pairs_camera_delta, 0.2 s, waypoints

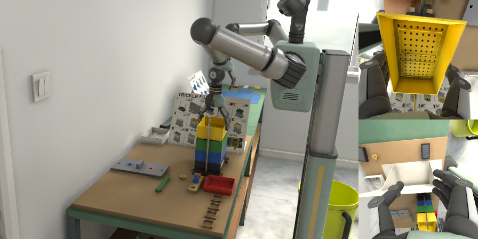R 252 -191 2061, -4 96 28, 96 11 -25, 63, tips 0 -41 145, 23 40 147, 0 39 147, -23 39 147. L 159 20 1693, -4 96 29, -96 -12 25, 114, tips 0 66 146, 23 -66 148, 0 -66 148, -23 -66 148. Base. Camera 739, 4 -96 -29

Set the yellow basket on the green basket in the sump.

R: position x=+0 y=+0 z=+0 grip=+1 thumb thumb_x=+0 thumb_y=+0 thumb_z=+0 index index_x=+0 index_y=+0 index_z=+0 middle middle_x=+0 middle_y=+0 middle_z=+0 ring ring_x=+0 ring_y=+0 ring_z=+0 | L: position x=-1 y=+9 z=+2 grip=-15 thumb thumb_x=+0 thumb_y=-42 thumb_z=+1 index index_x=+0 index_y=+24 index_z=+3 middle middle_x=+0 middle_y=+25 middle_z=+3 ring ring_x=+0 ring_y=+26 ring_z=+4 | base forward=+0 left=+0 turn_left=+0.0
